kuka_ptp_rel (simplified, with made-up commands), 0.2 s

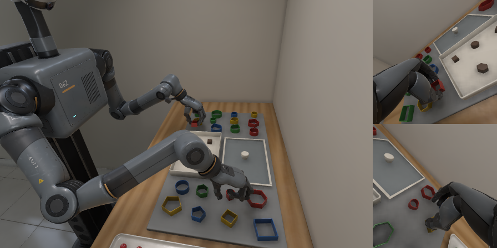R joints 31 26 -24 94 25 -74 21, 661 -160 84, 0 0 -100, 97 23 0, 47, tips 17 15 124, 26 78 125, 6 78 125, -13 40 67. L joints -8 15 -9 131 3 -85 18, 471 264 71, 0 0 -100, -100 -7 0, 24, tips 17 -25 123, 25 -64 125, 6 -66 124, -13 -40 59. Torso joints 666. Base. Camera 671 -593 606, -23 82 -53, 97 22 -9

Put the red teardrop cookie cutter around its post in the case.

R: PTP_REL {A1 0.60, A2 -1.55, A3 -1.34, A4 -0.61, A5 -2.34, A6 -0.32, A7 2.51}
R: GRIP(44.0)
R: SET_thumb({thumb_x 0.1, thumb_y 1.5, thumb_z 0.0})
R: SET_index({index_x -0.3, index_y -1.2, index_z 0.0})
R: SET_middle({middle_x 0.0, middle_y -1.2, middle_z 0.0})
L: PTP_REL {A1 4.58, A2 -0.84, A3 -2.48, A4 -3.34, A5 -1.62, A6 -1.02, A7 1.72}
L: GRIP(8.8)
